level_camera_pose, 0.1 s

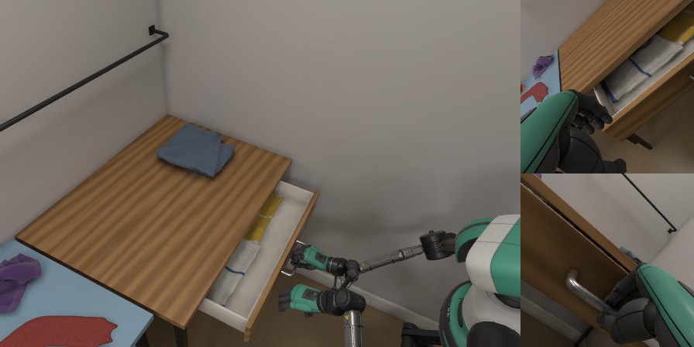R 238 1205 820, -57 76 30, -70 -65 30, 0, tips 15 41 123, 17 50 123, 5 50 122, -12 50 120, -28 53 109. L 202 1023 542, -8 100 5, 86 9 -51, 50, tips 15 -14 125, 21 -79 125, 4 -79 126, -13 -79 122, -27 -82 109. Base. Camera 1952, 6 67 74, 100 -9 0
R560801455443576530430435530000t500500500i500500500m500500500r500500500l500500500 L551756385492600505586509449050t500500500i500500500m500500500r500500500l500500500 B500500500

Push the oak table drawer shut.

R553800458442576531431435531000t504530484i502487494m500498499r500499500l500499500 L550756385492600505586509449050
